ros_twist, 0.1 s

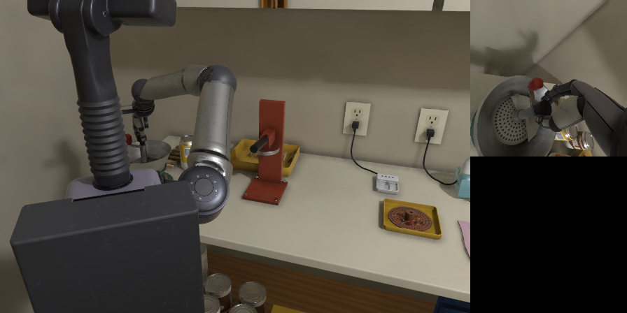R 610 -71 186, -2 0 -100, 99 11 -2, 24, tips 9 21 104, 20 56 105, 6 58 105, -9 37 47. Base. Camera -572 -48 671, 86 -25 -44, -28 -96 -2

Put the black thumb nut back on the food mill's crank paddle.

twist: {linear: {x: 0.000, y: -0.003, z: 0.005}, angular: {x: 0.00, y: -0.04, z: -2.13}}
gripper: {position: 0.009}
thumb: {thumb_x: 0.000, thumb_y: 0.000, thumb_z: 0.000}
index: {index_x: 0.000, index_y: 0.000, index_z: 0.000}
middle: {middle_x: 0.000, middle_y: 0.000, middle_z: 0.000}
ring: {ring_x: 0.000, ring_y: 0.000, ring_z: 0.000}
cmd_vel: {linear: {x: 0.000, y: 0.000}, angular: {z: 0.00}}
